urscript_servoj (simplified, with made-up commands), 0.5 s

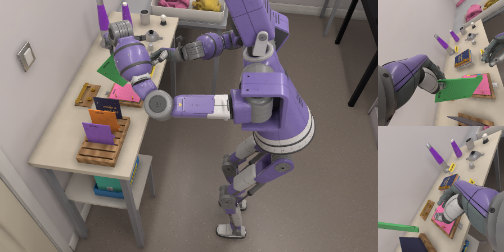R joints 40 50 -36 137 1 -80 151, 502 -178 1048, 77 53 -36, 45 -85 -29, 22, tips 15 28 124, 21 65 125, 4 66 125, -13 66 122. L joints 102 10 -54 73 65 -76 -8, 607 -63 1167, 20 1 -98, -51 86 -10, 0, tips 15 -40 123, 24 -53 125, 6 -53 125, -11 -43 56. Torso joints 477. Base. Camera 162 956 2012, 9 -64 -77, -99 -15 2
right: servoj([0.6958, 0.8670, -0.6253, 2.3956, 0.0118, -1.3947, 2.6398])
right: rq_move(196)
right: set_thumb([0.015, 0.028, 0.124])
right: set_index([0.021, 0.065, 0.125])
right: set_middle([0.004, 0.066, 0.125])
right: set_ring([-0.013, 0.066, 0.122])
left: servoj([1.7730, 0.1818, -0.9369, 1.2814, 1.1290, -1.3346, -0.1446])
left: rq_move(255)
left: set_thumb([0.015, -0.040, 0.123])
left: set_index([0.024, -0.053, 0.125])
left: set_middle([0.006, -0.053, 0.125])
left: set_ring([-0.011, -0.043, 0.056])
set_torso([0.477])
set_base([0.000, 0.000, 0.0000])

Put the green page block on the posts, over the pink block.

right: servoj([0.7927, 0.6840, -0.8151, 2.3336, -0.4314, -1.4004, 2.5134])
right: set_index([0.021, 0.065, 0.126])
right: set_ring([-0.012, 0.066, 0.122])
left: servoj([1.7751, 0.1779, -0.9402, 1.2828, 1.1200, -1.3343, -0.1311])
left: set_thumb([0.018, -0.070, 0.107])
left: set_index([0.020, -0.038, 0.118])
left: set_middle([0.005, -0.036, 0.115])
